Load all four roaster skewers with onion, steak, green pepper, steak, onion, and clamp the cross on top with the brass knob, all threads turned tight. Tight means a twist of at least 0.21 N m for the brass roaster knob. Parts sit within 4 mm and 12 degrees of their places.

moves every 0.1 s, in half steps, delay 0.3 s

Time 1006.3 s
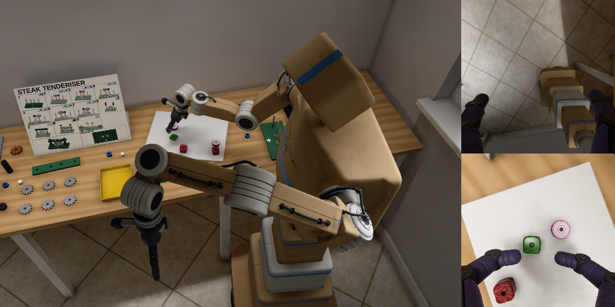C551 R440817545470594516546500589038t500472630i500527631e522764513 L457725357500600500493500600126t500575646i500426647e513662357

hold
hold
hold
hold
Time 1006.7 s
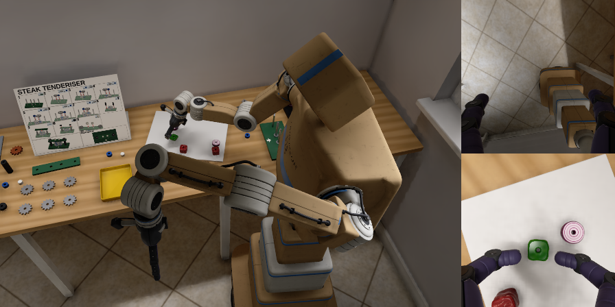C551 R439822544469594515545500589038t500472630i500527631e521763511 L457725357500600500493500600126t500575646i500426647e513662357

hold
R503496502
hold
R503496500
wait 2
R501510498
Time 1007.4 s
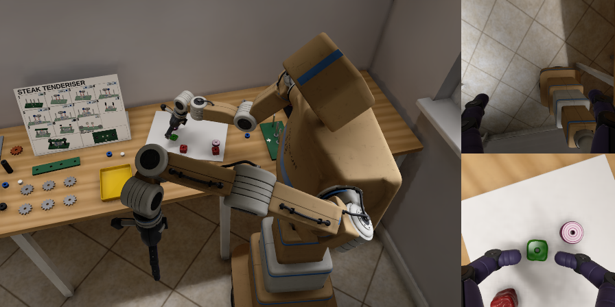C551 R439822544469594515545500589038t500472630i500527631e521763511 L457725357500600500493500600126t500575646i500426647e513662357

R500524500500502500500
R500534500e490490508
R501536498e490492508
R503528500
R502516497
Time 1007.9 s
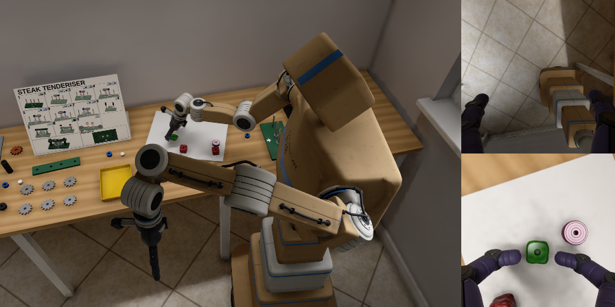C551 R438827544470594516546500589038t500472630i500527631e520762511 L457725357500600500493500600126t500575646i500426647e513662357

R504506498
hold
hold
Rt500506500i500495500
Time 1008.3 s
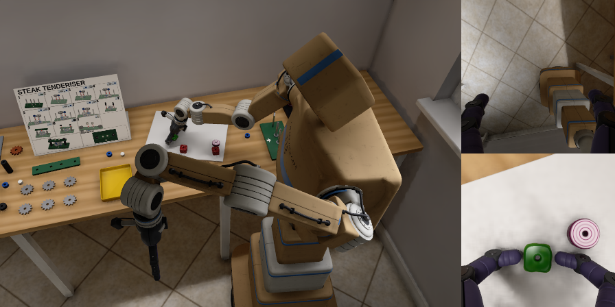C551 R438832545469594516546500589038t500472630i500527631e519762512 L457725357500600500493500600126t500575646i500426647e513662357

hold
Ri500495500
Rt500499500i500499500
Rt500500498i500495498
Rt500503498i500492497
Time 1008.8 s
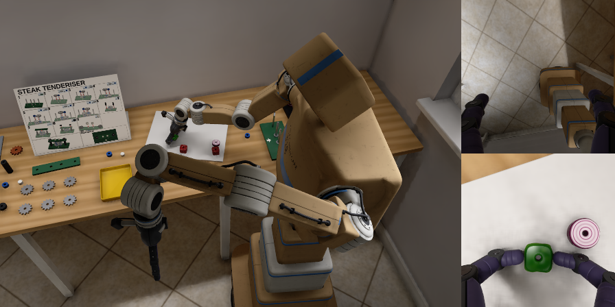C551 R438832544469594516546500589031t500477630i500524631e519762512 L457725357500600500493500600126t500575646i500426647e513662357

Rt500505498i500492497
Ri500493498
R503498500t500503499i500496499
Rt500502500i500497500
hold
R503494500t500504499i500495499
R503472500i500494498
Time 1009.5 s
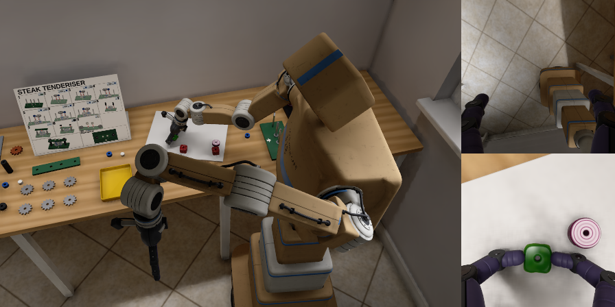C551 R438832544469594516546500589029t500476629i500522630e519762512 L457725357500600500493500600126t500575646i500426647e513662357

R503446500i500495498
R514422505t500503499
R527410514502502501500
R549414532502506504500t500504499i500494498
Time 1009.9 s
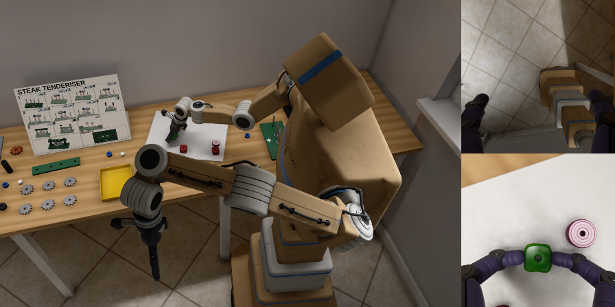C551 R438827545469594516546500589029t500477630i500522630e520763511 L457725357500600500493500600126t500575646i500426647e513662357

R566426541502508504500t500505498i500493497
R578438549502510504500i500492497
R584448551503512502500t500505498i500491497
R590458553502516501500t500506498
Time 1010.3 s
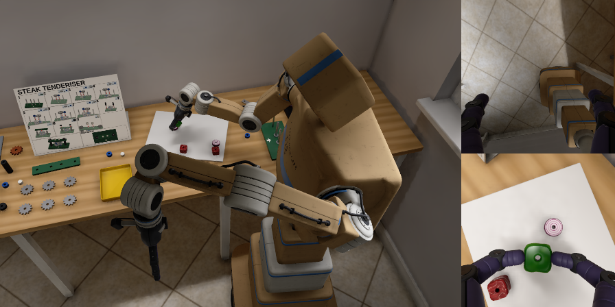C551 R448810551467593518549500587029t500477630i500522630e529768514 L457725357500600500493500600126t500575646i500426647e513662357

R593468553502520501500
R595478549503524502500
R601482551503526502500
R601488551502526501500
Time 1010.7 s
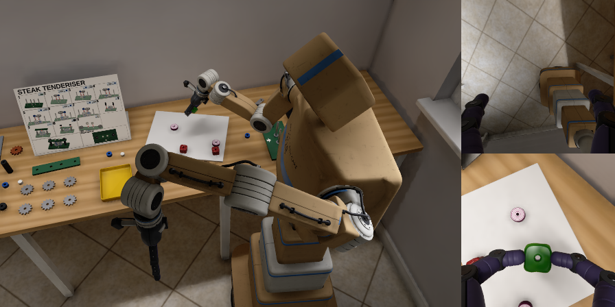C551 R466801562467592523558501581028t500477630i500522630e540772517 L457725357500600500492500600126t500575646i500426647e513662357

R598492549502526501500e548508502
R599496547503528500500e548508497
R597496546503528500500e546504498
R602498547503526500500e541504497
